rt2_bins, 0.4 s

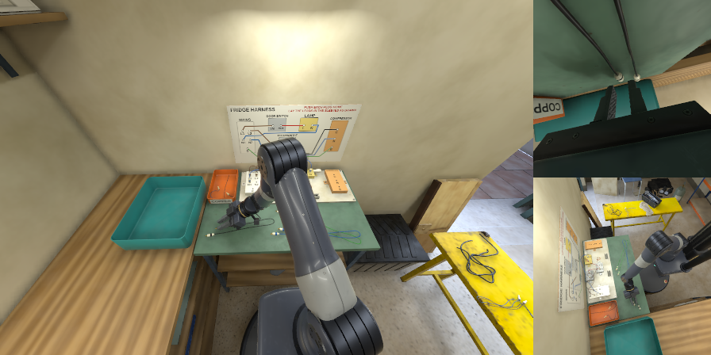R 427 355 31, -16 80 -58, -98 -19 1, 22. Base. Head 0 45. Camera 23 155 728, 71 0 -71, 0 -100 0

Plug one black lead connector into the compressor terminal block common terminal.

0 127 129 116 128 128 128 205 128 128 128 128 128
